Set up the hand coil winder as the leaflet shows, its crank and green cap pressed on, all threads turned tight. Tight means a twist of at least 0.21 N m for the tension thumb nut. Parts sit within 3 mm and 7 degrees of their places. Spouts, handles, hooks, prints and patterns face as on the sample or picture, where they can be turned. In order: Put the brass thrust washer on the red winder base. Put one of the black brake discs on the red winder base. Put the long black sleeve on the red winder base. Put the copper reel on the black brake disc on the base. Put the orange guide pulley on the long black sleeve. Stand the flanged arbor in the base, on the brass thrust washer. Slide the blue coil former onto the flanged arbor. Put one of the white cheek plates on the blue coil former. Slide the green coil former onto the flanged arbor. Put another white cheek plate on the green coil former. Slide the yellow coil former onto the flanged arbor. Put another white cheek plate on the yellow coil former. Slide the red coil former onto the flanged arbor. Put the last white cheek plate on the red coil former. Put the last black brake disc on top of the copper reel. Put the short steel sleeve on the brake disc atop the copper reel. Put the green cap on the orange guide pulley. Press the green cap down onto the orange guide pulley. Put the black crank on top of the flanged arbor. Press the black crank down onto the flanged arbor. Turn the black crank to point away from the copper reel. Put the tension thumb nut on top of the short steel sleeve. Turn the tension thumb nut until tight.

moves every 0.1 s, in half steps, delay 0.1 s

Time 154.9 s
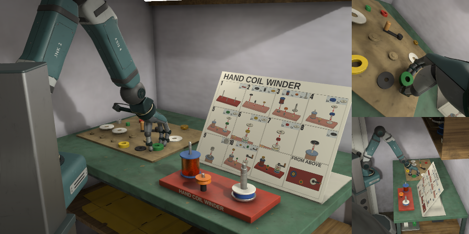C516 R482619565500600500562500579043t515517625i524575626m506574625e438492503

Rt500501500i500499500m500499500
Rt501508499i500497499m500498499
Rt501514497i499495498m500495498
Rt501517496i499493498m500493497
Ri499492499
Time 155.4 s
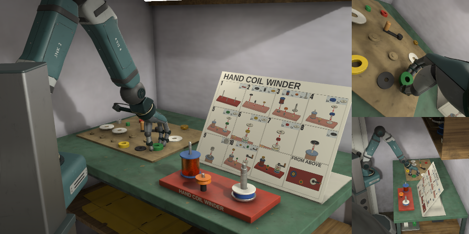C516 R482619565500600500562500579039t515519624i524573625m506572625e438492503

Rt501516497i499490499m500491498
R500498500
R500486500
R503470497
R518458483500506500500
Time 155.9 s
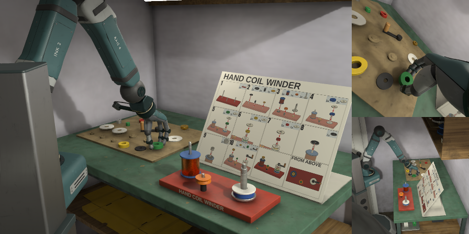C516 R482616565500600500562500579038t515519624i524572626m507572625e438491502

R536452469500512500500
R554456452500518500500
R568466439500522500500
R574474431500524500500
R577476428500526500500
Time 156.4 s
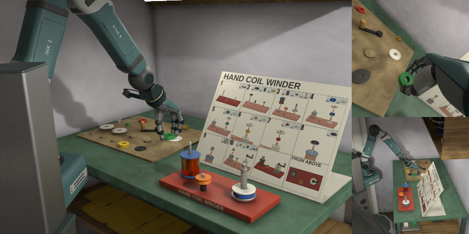C516 R495605553500600500573500568038t515519624i524572626m507571625e434487492

R574474426500524500500
R574474424498524501500
R572476421498524501500
R572476419499524498500
R569474417499524498500
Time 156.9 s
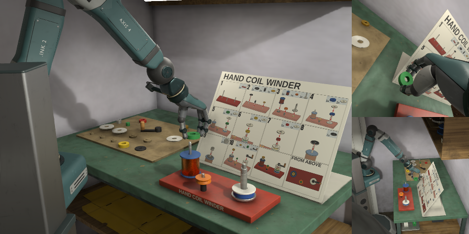C516 R514599534499600500587501549038t515519624i524572626m507571625e435486485

R567474416499524498500
R564476415499522498500
R561476412498522501500
R556474409498522501500
R551474407499522498500
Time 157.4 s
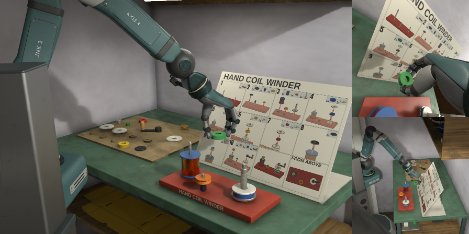C516 R531592512499600500596501529038t515519624i524572626m507571625e437486479

R545476402499522498500
R538476401500522500500
R529476397500522500500
R518476397500522500500
R503480402500520500500
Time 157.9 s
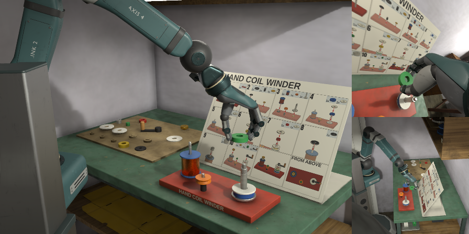C516 R541585486500600500600500508038t515519624i524572626m507571625e438485474

R494486413499518498500
R493496437500512500500
R495506461498508501500
R497508480
hold
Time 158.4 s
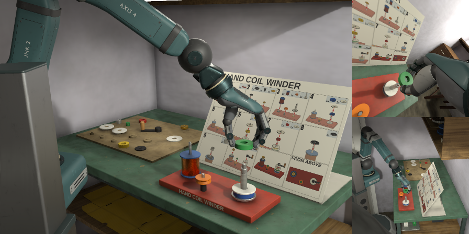C516 R540583470500600500600500495038t515519624i524572626m507571625e436485471

hold
hold
hold
R501524497
R501548497
R501556497
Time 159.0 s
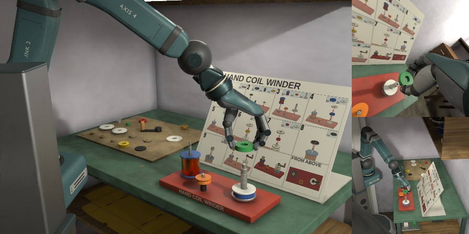C516 R540585469500600500600500495038t515519624i524572626m507571625e437485470

R501550497
R500540500
R500532500
R500538500
R500550500
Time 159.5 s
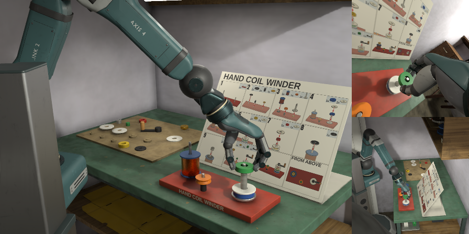C516 R540598469500600500600500495038t515519624i524572626m507571625e445488470

R500552500
R500542500t501513498i499493498m499495498
R497522499t500504500i500498500m500498500
Rt500499500i500501500m500501500
R500500500t500497500i500503500m500503500
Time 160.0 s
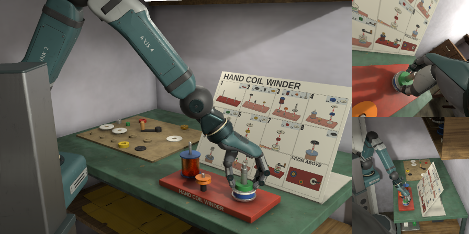C516 R540609469500600500600500495039t515518624i524572626m506571625e452491470

Rt500495500i500505500m500505500
Rt500492500i500510500m500510500
R500500500t500496500i500507500m500508500
Rt500499500m500504500
hold
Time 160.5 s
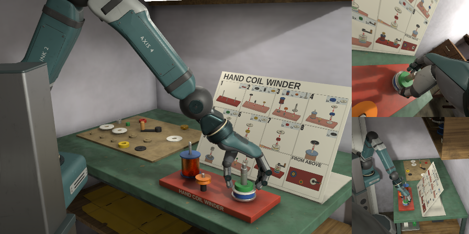C516 R540609469500600500600500495055t515511625i524581626m507581626e452491470

Ri500499500
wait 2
R500482500
R500460500
R500432500
R498410501
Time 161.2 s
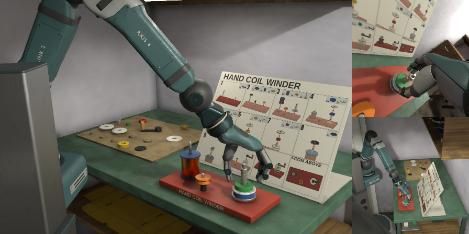C516 R540603469500600500600500495054t515512625i524581626m507581626e449490470

R498406507
R499412515500498500500t500494500i500506500m500506500
R499444528500494500500t500493500i500508500m500508500
R496474546500490500500
R490496571500484500500
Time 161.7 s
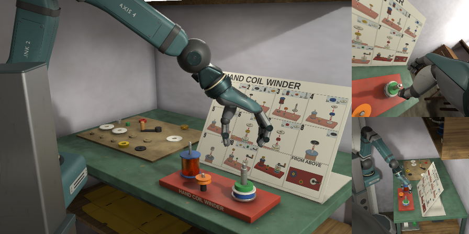C516 R540582475500600500600500500067t515506625i524588626m507588626e435484471

R482510591500480500500
R473514602500476500500
R466514606500476500500
R458516607500476500500
R453514605502476499500
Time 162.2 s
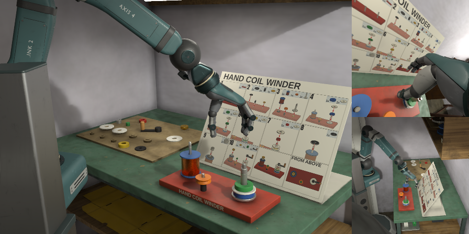C516 R533585498500600500598500519069t515505625i524589626m507589626e433484475

R449514604502474499500
R444516601500474500500
R441516600500474500500
R437516600503474501500
R434516598503474501500
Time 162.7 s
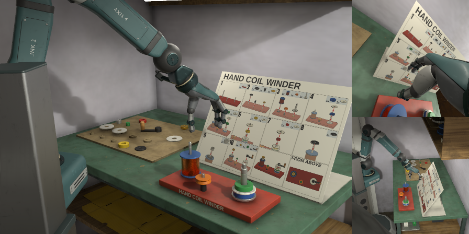C516 R519589524501600500590499543069t515505625i524589626m507589626e430484479

R431516597500472500500
R430516593500472500500
R428516594503474501500
R428516592503474501500
R425516591502472499500
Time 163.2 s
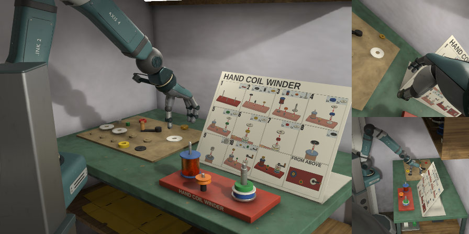C516 R501593548501600500577499564069t515505625i524589626m507589626e429484483

R425514591502472499500
R423516590501474502500
R420516588501474502500
R419516586503474501500
R419514586503476501500
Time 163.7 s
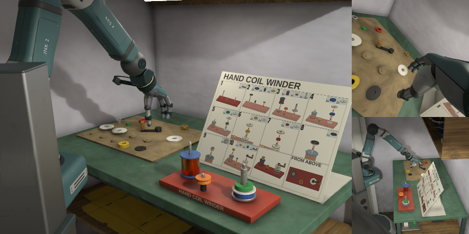C516 R482598571501600500558499581069t515505625i524589626m507589626e429486492

R421514584503476501500
R418516583502476499500
R416516583500476500500
R416516583501478502500
R418518581503480501500
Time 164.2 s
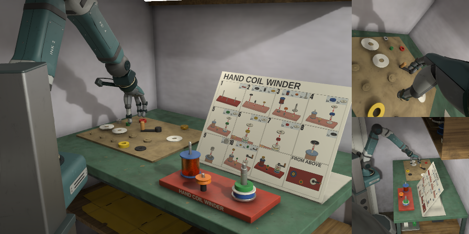C516 R461602593501600500538499593069t515505625i524589626m507589626e428489503

R423524572502480499500
R433532563500484500500
R455536543501490502500
R475532521
R490518508
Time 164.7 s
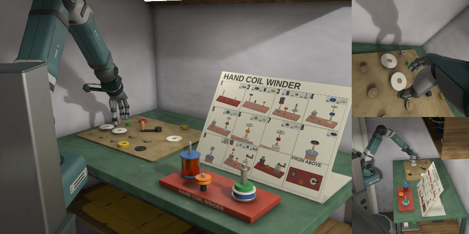C516 R445610609500600501525499597069t515505625i524589626m507589626e426496517

R496506501
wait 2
R500500500
hold
R500504500
R500516500
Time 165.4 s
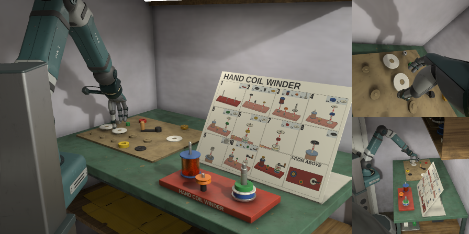C516 R444611609500600501525499597069t515505625i524589626m507589626e425497519

R500530500t500504500i500497500m500495500
R500534500
R500530500t500504500m500495500
R500516500t500504500i500497500m500495500
Rt500504500i500497500m500495500
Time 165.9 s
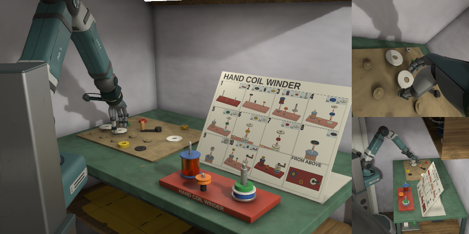C516 R444618609500600501525499597062t515508625i524586626m507584626e426500523

R500500500t500504500i500497500m500495500
Rt500504500i500496500m500495500
Rt500499500i500496500m500499500
Ri500496500
Ri500495500
Ri500494500
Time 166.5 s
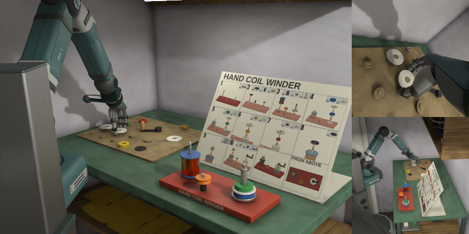C516 R444619609500600501525499597055t515510625i524580626m506580626e427500523

Rt500506499i500497499m500496499
Rt501514499i499495499m500493498
R499498498t501519498i499493499m500491498
R500482500i499492499
R501466497t501518498i499490499m500490498
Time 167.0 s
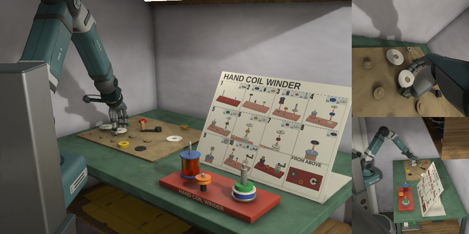C516 R444619609500600501525499597051t515512624i524579625m506578625e427500523

R513454487500502500500
R527452474500506500500
R550458454500512500500
R567470435500516500500
R576478426500520500500
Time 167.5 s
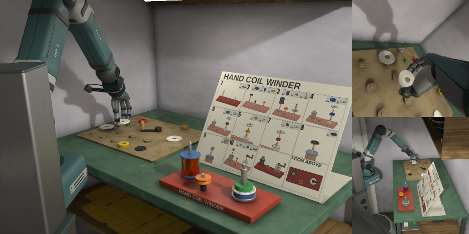C516 R450608604500600501529499596051t515512624i524578625m507578625e427494514

R579484422500522500500
R579486421500522500500
R581484420498524501500
R581484420498524501500
R580486418499524498500
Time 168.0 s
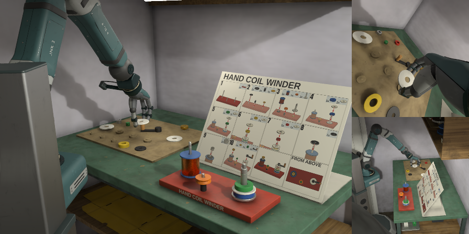C516 R470602583500600502549498587051t515512624i524578625m507578625e429488500

R579486416499524498500
R581484414497526499500
R579484414498526501500
R577484415500526500500
R576484413499526498500
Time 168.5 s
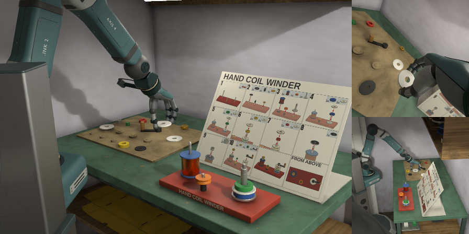C516 R490598561501600501568499573051t515512625i524578626m507578625e430485489

R575484409499528498500
R572484408498528501500
R572486408498526501500
R572484408499526498500
R567484405499526498500
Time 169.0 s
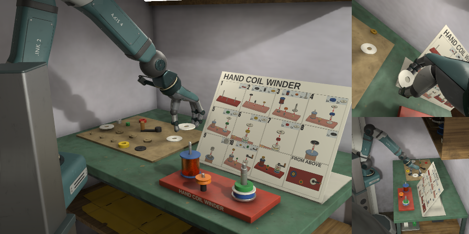C516 R509594538501600501584499554051t515512624i524578626m507578625e430484482

R564484402500526500500
R563484400500526500500
R561484399500526500500
R558484398499526498500
R553484395497526499500
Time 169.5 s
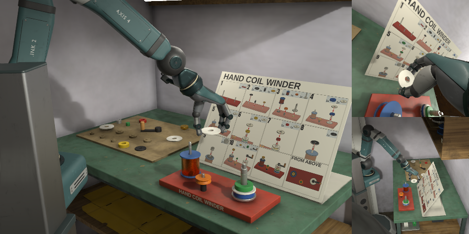C516 R526589513501600501595499531051t515512624i524578626m507578625e432484478

R546484394498524501500
R541484391498524501500
R537486390499526498500
R527488394499524498500
R517490401498520501500
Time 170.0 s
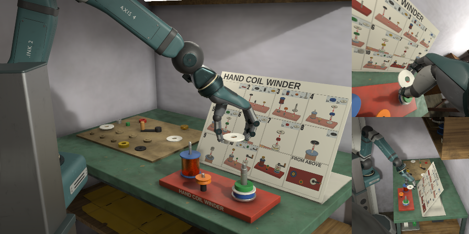C516 R537585485501600501600499507051t515512625i524578626m507578625e435484473

R509498427498516501500
R504508454499510498500
R501508477
hold
R501500496
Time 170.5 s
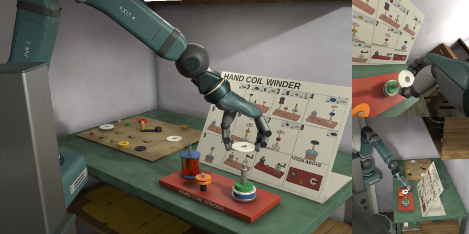C516 R540585470502600500600498495051t515512625i524578626m507578625e436485471

hold
hold
R500500500
R500504500
R500522500
R502542499
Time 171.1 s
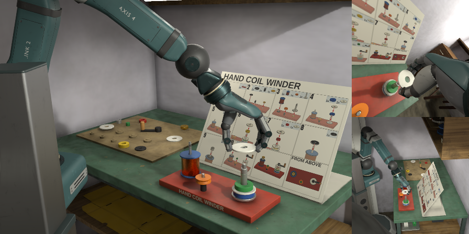C516 R540586469502600500600498495051t515512625i524578626m507578625e436485470

R502552499
R502550499
R500538500500500500500
R500522500
R500510500
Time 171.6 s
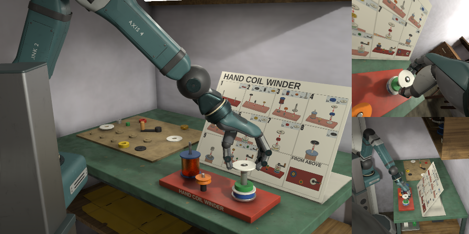C516 R540598469502600500600498495051t515512625i524578626m507578625e444487470

hold
hold
hold
R500520500
R500538500
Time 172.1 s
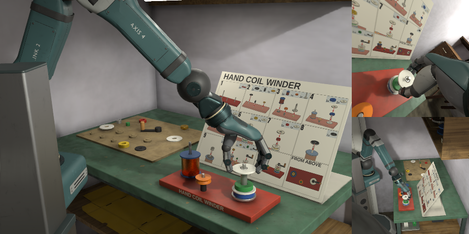C516 R540599469502600500600498495051t515512625i524578626m507578625e445488470

R500544500
R500536500t501514498i499493499m500494499
R500520500t500505500i500498500m500498500
Rt500499500i500501500m500501500
Rt500497500i500503500m500503500
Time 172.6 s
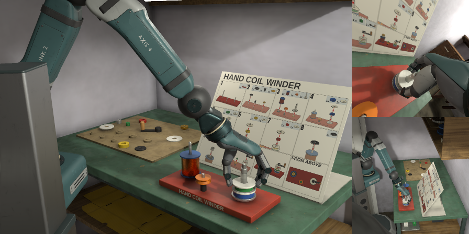C516 R540608469502600500600498495052t515511624i524579626m507578626e451491470

Rt500495500i500505500m500505500
Rt500493500i500509500m500510500
Rt500496500i500507500m500507500
Rt500499500
hold
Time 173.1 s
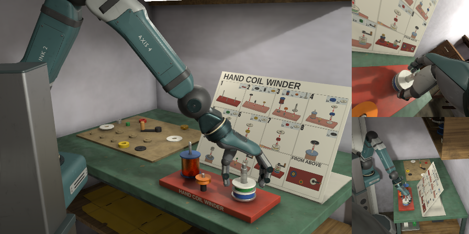C516 R540608469502600500600498495068t515505625i524588626m507588625e451491470

hold
R500482500
R500460500
R500434500
R501416502
R502422512500498500500
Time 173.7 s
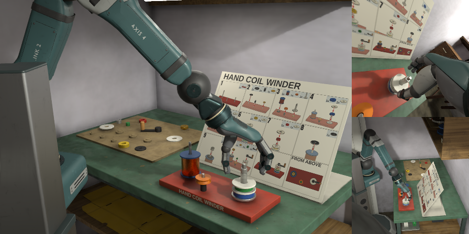C516 R540597469502600500600498495068t515505625i524588626m507588625e445488470

R503444528501494502500t500505500i500495500m500495500
R508472556501488502500i500491500
R509494582500482500500i500496500m500495500
R502506599500478500500t500504500i500495500m500495500
R490512607500476500500t500504500m500496500
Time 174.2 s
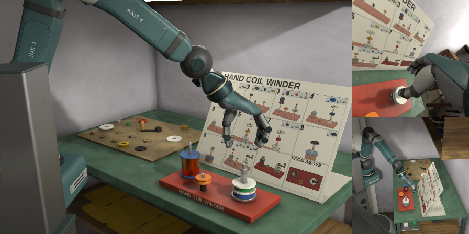C516 R542587483501600500600499506057t515510625i524582626m507583626e439486473

R475514612500476500500t500504500
R463516610500476500500t500502500
R451516605500476500500t500507499i499496499m500495499
R443516600501476502500t500502500i500498500m500498500
R435514596501476502500t499500500i500501500m500501500
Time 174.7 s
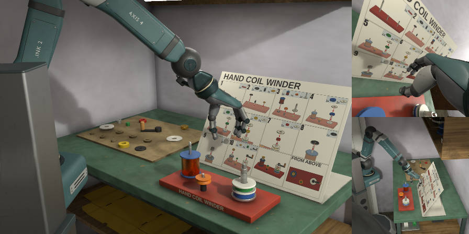C516 R533591511501600500596499529046t515516624i524577625m507577625e439486478

R428516592500476500500t500498500m500502500
R423516590502476499500
R419516584503476501500
R413516580501474502500
R410516577501474502500
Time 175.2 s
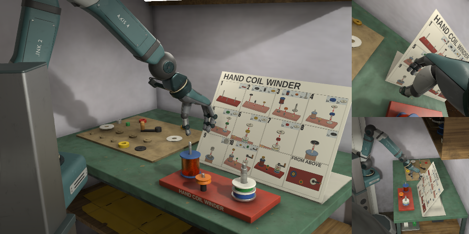C516 R513595533501600500586499551048t515515624i524579625m507579625e433485482

R409514575501474502500
R406514572500472500500
R403516569500472500500
R402516567501472502500
R402516565501472502500
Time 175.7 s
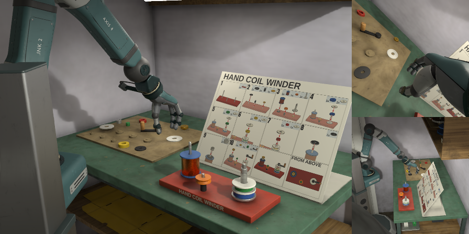C516 R486600553501600499568500573049t515515624i524579625m507579625e427484485

R400516561501472502500
R396514561503470501500
R396516561503470501500
R404524554501474502500
R416532545501476502500
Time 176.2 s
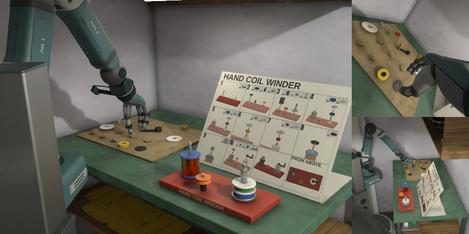C516 R463604567501600500548500588049t515515624i524579625m507579625e424484489

R441536531501484502500
R467534515501492502500
R485520507
hold
hold
